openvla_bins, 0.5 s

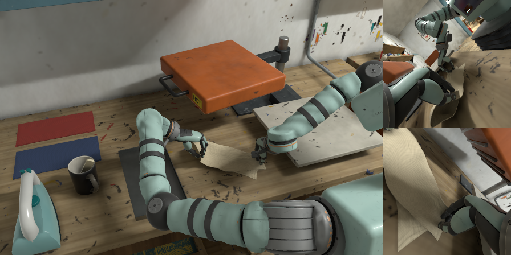R 228 108 1194, 0 78 63, -15 -62 77, 6, tips 13 29 104, 18 48 106, 3 48 105. L 26 85 1147, 31 72 62, -93 35 6, 0, tips 13 -32 104, 18 -45 105, 3 -45 105. Camera 832, -1 -79 -61

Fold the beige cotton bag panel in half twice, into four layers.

128 129 128 128 128 128 0 128 131 127 128 125 127 128 127 128 128 128 128 128 128 128 0 128 128 128 128 128 128 128 128 128
